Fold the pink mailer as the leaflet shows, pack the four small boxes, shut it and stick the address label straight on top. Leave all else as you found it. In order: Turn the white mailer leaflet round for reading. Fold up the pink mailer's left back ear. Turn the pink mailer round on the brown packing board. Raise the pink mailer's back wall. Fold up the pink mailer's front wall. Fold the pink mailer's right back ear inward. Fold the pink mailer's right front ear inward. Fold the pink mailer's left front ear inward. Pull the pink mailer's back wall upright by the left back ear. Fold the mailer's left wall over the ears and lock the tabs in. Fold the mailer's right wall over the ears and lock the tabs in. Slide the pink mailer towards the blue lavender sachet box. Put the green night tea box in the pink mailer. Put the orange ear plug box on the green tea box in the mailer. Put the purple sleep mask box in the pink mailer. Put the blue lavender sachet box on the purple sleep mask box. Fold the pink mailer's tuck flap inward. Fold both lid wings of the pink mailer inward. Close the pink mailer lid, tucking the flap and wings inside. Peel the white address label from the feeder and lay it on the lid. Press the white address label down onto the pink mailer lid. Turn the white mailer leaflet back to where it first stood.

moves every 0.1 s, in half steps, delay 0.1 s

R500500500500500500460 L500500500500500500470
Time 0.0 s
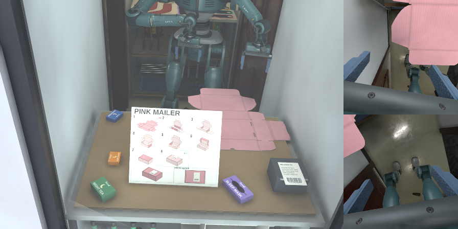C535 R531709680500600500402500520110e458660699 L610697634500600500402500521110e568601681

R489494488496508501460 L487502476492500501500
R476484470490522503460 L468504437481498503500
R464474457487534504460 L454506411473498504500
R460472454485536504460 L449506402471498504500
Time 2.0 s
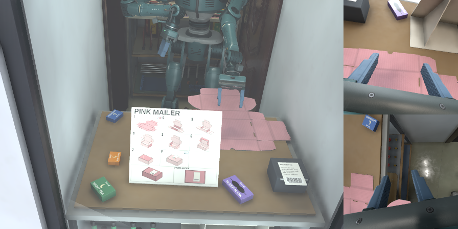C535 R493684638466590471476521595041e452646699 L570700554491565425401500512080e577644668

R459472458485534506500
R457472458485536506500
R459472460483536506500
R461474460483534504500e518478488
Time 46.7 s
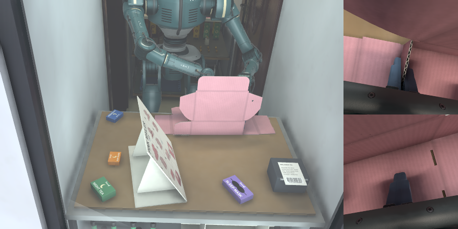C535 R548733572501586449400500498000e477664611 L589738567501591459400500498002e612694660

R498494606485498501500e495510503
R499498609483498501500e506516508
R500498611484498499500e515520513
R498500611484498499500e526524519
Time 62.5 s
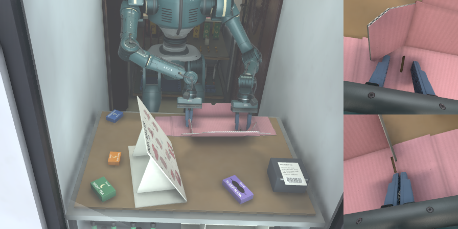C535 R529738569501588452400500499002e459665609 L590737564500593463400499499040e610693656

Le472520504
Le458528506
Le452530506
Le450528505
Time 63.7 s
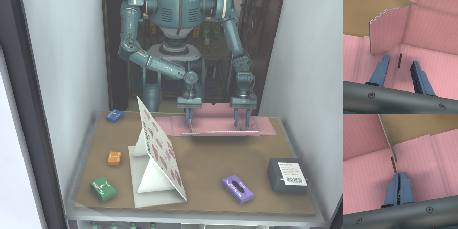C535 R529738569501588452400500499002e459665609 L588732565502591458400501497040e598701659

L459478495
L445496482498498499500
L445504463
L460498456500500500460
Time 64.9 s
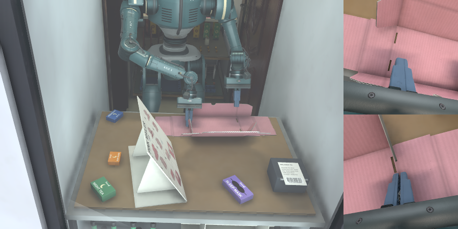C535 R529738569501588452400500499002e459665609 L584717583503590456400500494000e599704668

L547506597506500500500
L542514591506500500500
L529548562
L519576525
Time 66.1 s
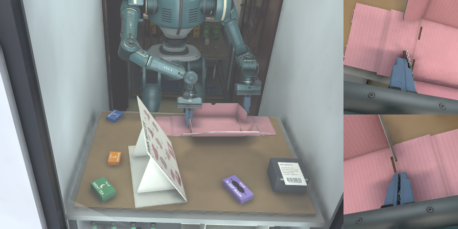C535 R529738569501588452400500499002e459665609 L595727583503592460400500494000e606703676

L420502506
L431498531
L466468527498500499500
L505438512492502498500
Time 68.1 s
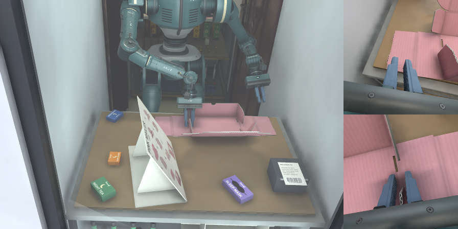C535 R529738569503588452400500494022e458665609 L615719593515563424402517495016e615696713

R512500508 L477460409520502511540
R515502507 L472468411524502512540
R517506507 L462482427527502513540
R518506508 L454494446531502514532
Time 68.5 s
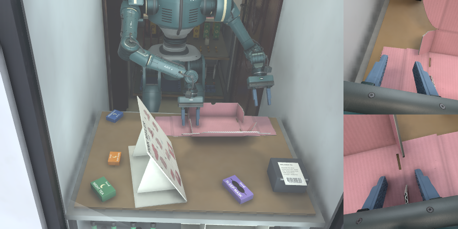C535 R531737570504587451400500493052e459664608 L610711575510575435401511498052e618697684

L452506460534502517500
L452510466534502517500
R502508501 L450510467534502517500
R502510501 L452512468531502514500
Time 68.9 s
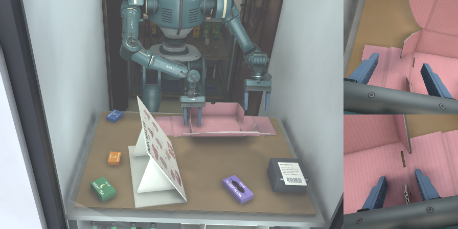C535 R533737571504587451400501493052e461664609 L600712567499589455400499500080e613694662

R502512501 L467530471520502509500
R501514503 L486550477
R500524506 L497562478
R499532508 L494560479
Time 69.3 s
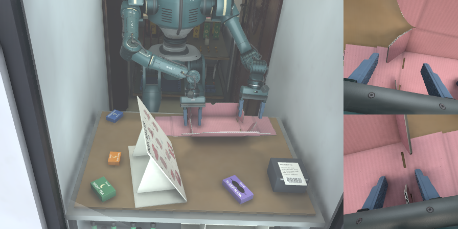C535 R533738571504587452400501493052e461664609 L595719561494594466400494500080e607691650

R499534510 L484540484
R499532510497502501500 L475516492
L471496499
L472490504
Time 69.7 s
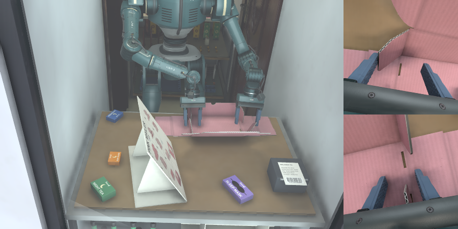C535 R534738570504588452400500493052e462665609 L591726559494594466400494500080e604692649

L471490505
L474494502500500500460
L490504493501498498460
L508518482501496496460
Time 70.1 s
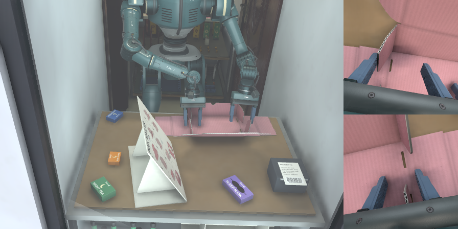C535 R534738570504588452400500493052e462665609 L585724560494594466400494500075e602693649

L519524474502494494460
L519524474500494494460
L519524474500494494460
L516524476500494494460
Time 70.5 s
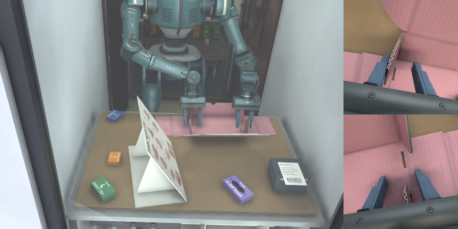C535 R534738570504588452400500493052e462665609 L589728555500594466400498496039e600692646

L511516485501496496466
L504506493
hold
hold
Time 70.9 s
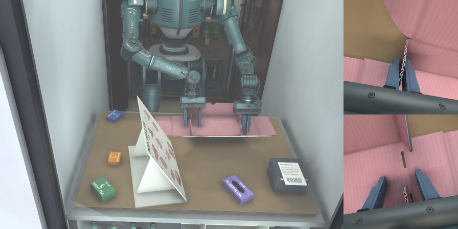C535 R534738570504588452400500493052e462665609 L590730553502594467400500494003e599691644

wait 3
L503500499
L504500501
hold
hold
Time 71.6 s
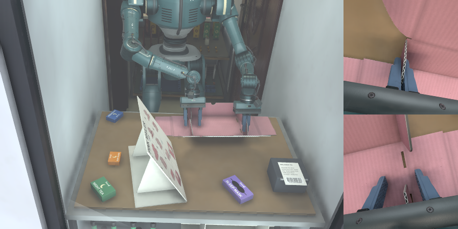C535 R534738571504588452400500492052e462665609 L590730553502594466400500494002e599691644

hold
R498536506 L503500499500500500505
R497540503
R495540503
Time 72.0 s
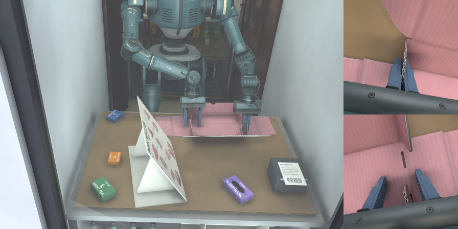C535 R534738571504588452400500492052e462665609 L590730553502594466400500494002e599691645

L503502499
L503504511
L503508524
L500512534501500498500
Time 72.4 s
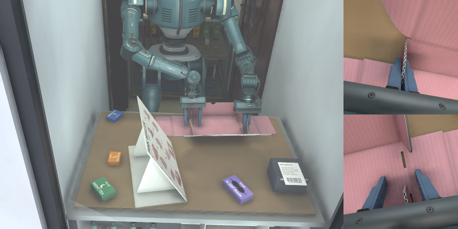C535 R534738571504588452400500492052e462665609 L591730554502594465400500494003e600691646

L497518537
L497524537504502499500
L497530535
L497536535504502499500
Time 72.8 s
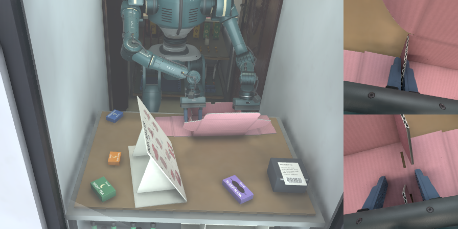C535 R534738571504588452400500492052e462665609 L591731560502592461400500493003e602695652

L495540534
L496546532
L497546528
L498538518506500500500
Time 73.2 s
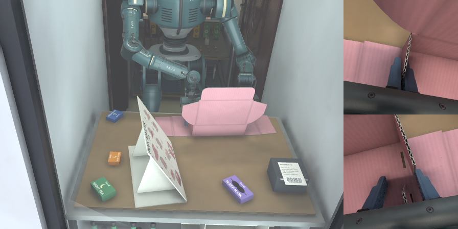C535 R534738571504588452400500492052e462665609 L590735565503592460400500494003e603698658

L498530512
hold
hold
hold
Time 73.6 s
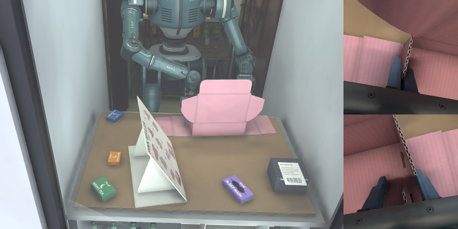C535 R534738571504588452400500492052e462665609 L590737567503592460400500494003e604699660

R497522503496500501500 L500530506508500501490
R499504504496498501460 L501538509
R496496501496498499460 L503538509
R492492493496500499460e489488494
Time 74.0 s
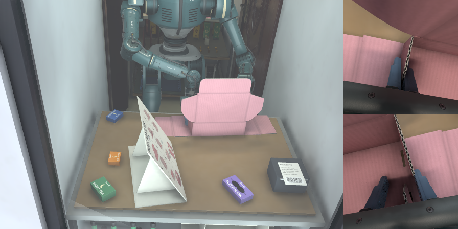C535 R534737572504588452400500490043e462665609 L590737567503591459400500494003e604699661

R488494490496500499462
R488494490
R488498492
R491500495
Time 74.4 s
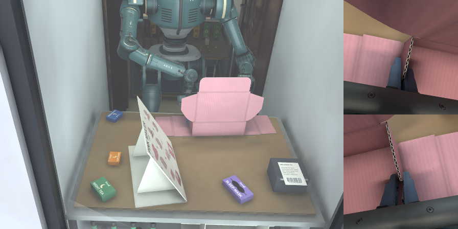C535 R531736570505587451400500490007e459663608 L590738567502592460400500494002e604699661

R492502498
R492502498
L503532505
hold
R496510494
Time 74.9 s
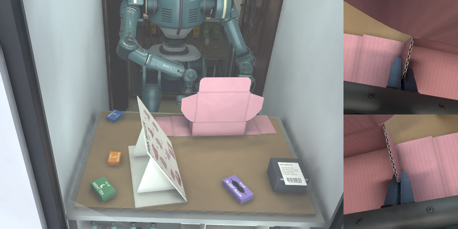C535 R530736570504587451400500491003e458663608 L590738567502592460400500495002e604699661

R496516492
R496526492
R495538494
R495544496
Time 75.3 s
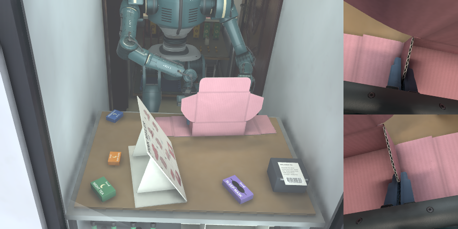C535 R530736570505587451400500491003e458663608 L590738567503592460400500495002e604699661

R494548498
R494546498
R494546500
hold
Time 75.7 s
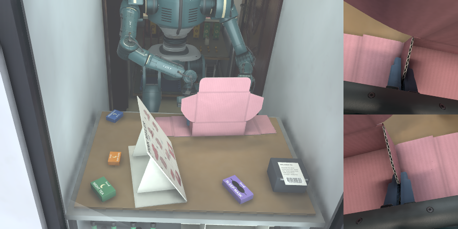C535 R530737569505587451400500491003e458664609 L590738567503592460400500495002e604699661

hold
R494530498498500499511
R497520497
R497512497
R499504497
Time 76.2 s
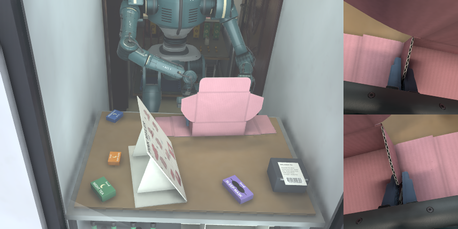C535 R530737569505588452400500491012e458664609 L590738567503592460400500495002e604699661

R497498501489498501500
R497490503484498499500e492492498
R498486508482500498500
R500484506482500498500
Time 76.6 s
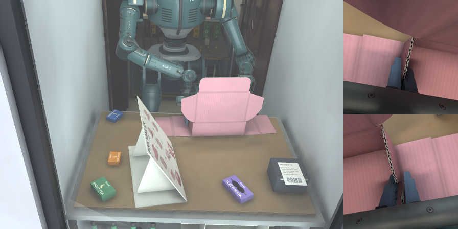C535 R529736570505585448401500490014e457663608 L590738567503592460400500495002e604699661

R501490504
R501498498496500501500
hold
R501504496500500500496
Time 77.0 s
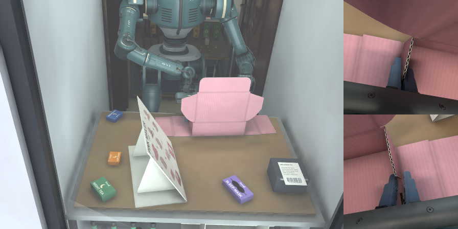C535 R529733571506580441401500490014e456663608 L590738567503592460400500495002e604699661

hold
R503504499500500500497
hold
R501504498502500501497
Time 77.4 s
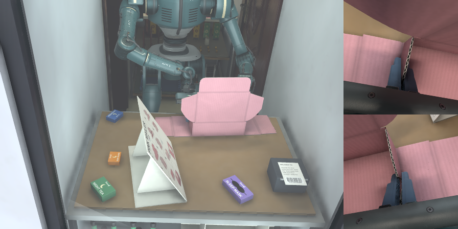C535 R529733571506580440401500490006e456663608 L590738567503592460400500495002e604699661

hold
hold
hold
hold
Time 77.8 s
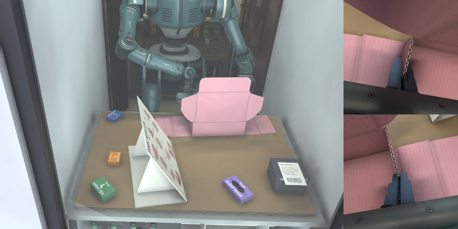C535 R530733571505580440400500491003e456663608 L590738567503592460400500495002e604699661

R498504499501498498505
R498504499503498499500
R499508497504498499500
R499514496508498501500
R498518493511498499500
R499522491513500500500
R499526489513500500500
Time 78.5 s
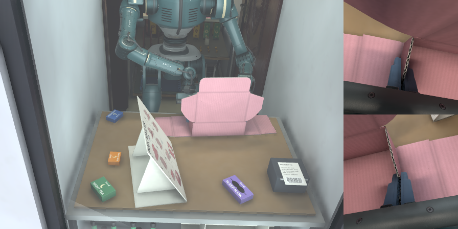C535 R530734571505582443400500490003e456663608 L590738567503592460400500495002e604699661

R500528487511500499500
R498530487510500501500
R498532487508500501500
R499534491506500500500
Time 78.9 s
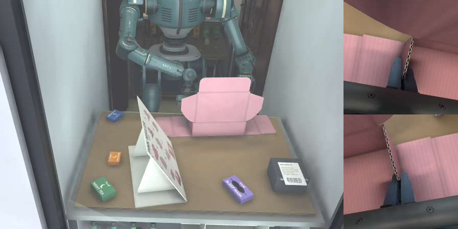C535 R530736570505586449400500491004e457663608 L590738567503592460400500495002e604699661

R497534495
R499538497
R498540499
R497540501
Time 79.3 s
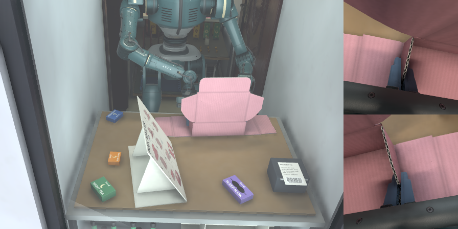C535 R530737569504588452400500491004e458664609 L590738567503592460400500495002e604699661

hold
hold
hold
R497538503494498500490 L503514505506498500538
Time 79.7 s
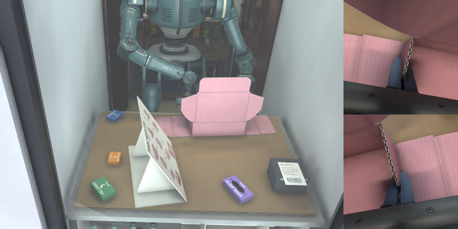C535 R530738569505588453400500491003e458664609 L590738567503592460400500495002e604699661

R496538501 L501494504
L493472502498498499500
L481460500489496501500
L479462502487494500500
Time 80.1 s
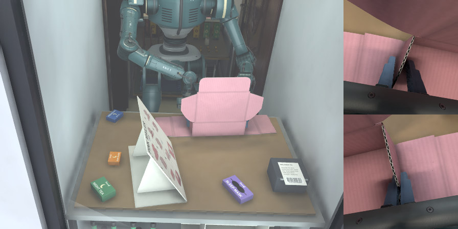C535 R530738569505588453401500490003e458664609 L590735568503592461400501494026e604699661

L477464499487494500500
L468478496
L459494491
L457500482
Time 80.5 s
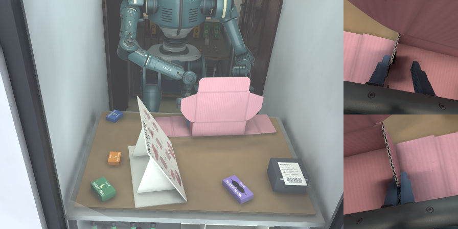C535 R530738569506588453401501490003e458664609 L585728569505588454400500490040e603700663

L462496480
L475466492
L494436513500500500460
L528438543504500501500
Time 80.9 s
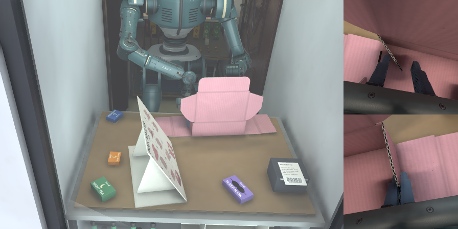C535 R530738569506588453401501490003e458664609 L577725566505589454401500490040e598700658

L556466568508500501500
R493538502 L570496583510500501500
L569514581510500501500
L545516550508500501500
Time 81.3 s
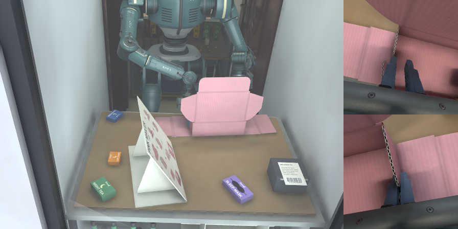C535 R530738569505588453401500490003e458664609 L586716579504590457401500490012e606700666

hold
L503504499
hold
hold
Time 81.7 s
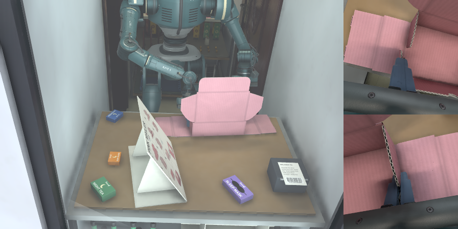C535 R530738569505588453401501490003e458664609 L592717586504591460400500490000e611699672

hold
L501504496
hold
L499504496
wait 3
R496538501494502500505 L499510497
R496536501 L494518500500502500500
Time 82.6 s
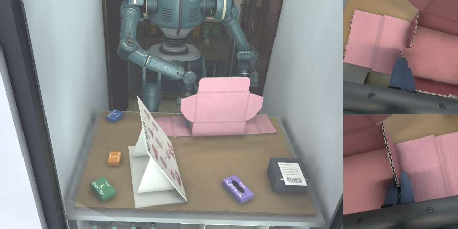C535 R530738569505588453401500490003e458664609 L592718586504591460401500490000e610699672

L496526501
L497530501
L499528502
L501532504
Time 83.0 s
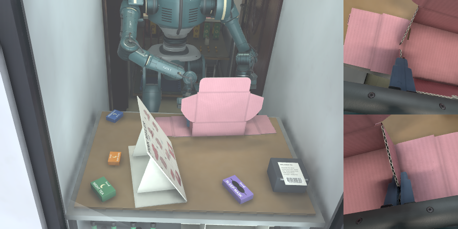C535 R530738569505588453400500491003e459664609 L591721586504591458400500491000e610700674

hold
hold
hold
L501536498
L501538492
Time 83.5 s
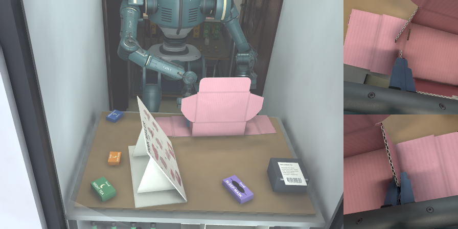C535 R530738569505588453400500491003e459664609 L591721586504590457400500491000e610700675

L502540486
L504542482
hold
R497536503492498499505 L503538490
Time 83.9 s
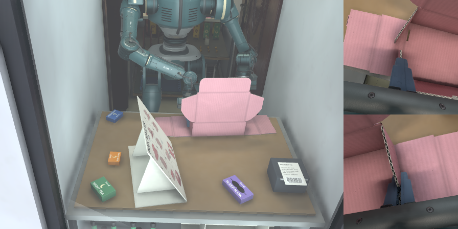C535 R530738569504589454400500491004e459664609 L591721585504591458400500491000e610700674

hold
R495536503500498500500
hold
hold
R497538503502498501490 L503516499
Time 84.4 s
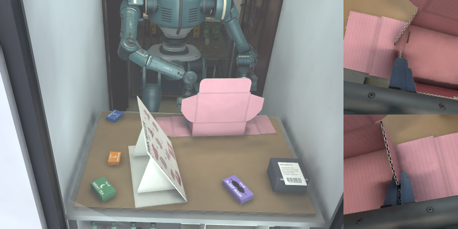C535 R530738569504587450400500491003e459665609 L591722584504590458400500491000e610700673

R497540503 L504498493504500499500
L518482464496500499500
L536468427484500499500
L551476405473500498500
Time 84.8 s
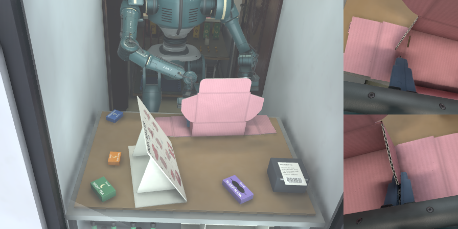C535 R530738569504587450400500491003e459665609 L594719579504590456400500491000e610700671

L554496402470500497500
L543536425476500497500
L524568457
L494562498508500501500
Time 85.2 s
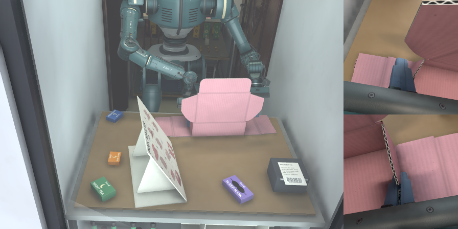C535 R530738569504587450400500491003e459665609 L603721563506581441400501491000e610698666

L471534526522500503500
L449510530522500503500
L436506522516500501500
L431506505510500501500
